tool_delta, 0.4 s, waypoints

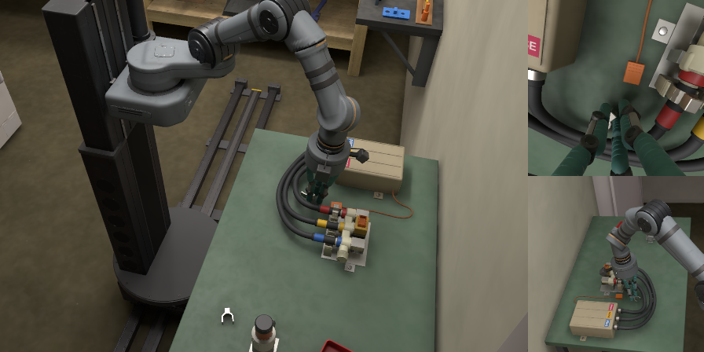R 150 1009 875, -7 99 7, 73 10 -68, 15. Camera 1035, 1 73 68, 100 -2 0

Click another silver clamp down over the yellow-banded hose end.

R499499450496508495491
